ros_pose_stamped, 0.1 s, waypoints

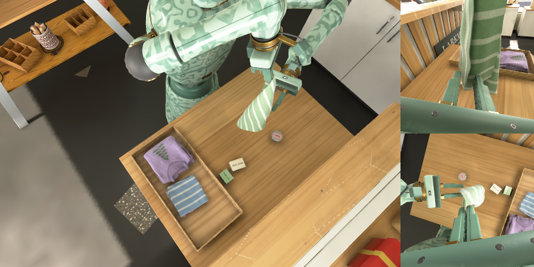R 491 -18 452, 25 18 -95, 58 -81 0, 2. L 517 39 247, 41 -85 -32, -90 -34 -26, 23. Base. Camera 712 -375 1011, -30 18 -94, 53 85 -1
right_pose: {position: {x: 0.4914, y: -0.0179, z: 0.4517}, orientation: {x: -0.941, y: -0.301, z: -0.148, w: 0.048}}
right_gripper: {position: 0.0019}
left_pose: {position: {x: 0.5169, y: 0.0391, z: 0.2467}, orientation: {x: 0.620, y: -0.523, z: 0.534, w: 0.240}}
left_gripper: {position: 0.0231}
base: {forward: 0.0000, left: 0.0000, turn_left: 0.000}

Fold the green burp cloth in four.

right_pose: {position: {x: 0.4912, y: -0.0177, z: 0.4518}, orientation: {x: -0.939, y: -0.305, z: -0.148, w: 0.049}}
right_gripper: {position: 0.0000}
left_pose: {position: {x: 0.5170, y: 0.0394, z: 0.2465}, orientation: {x: 0.620, y: -0.522, z: 0.534, w: 0.239}}
base: {forward: 0.0000, left: 0.0008, turn_left: -0.001}
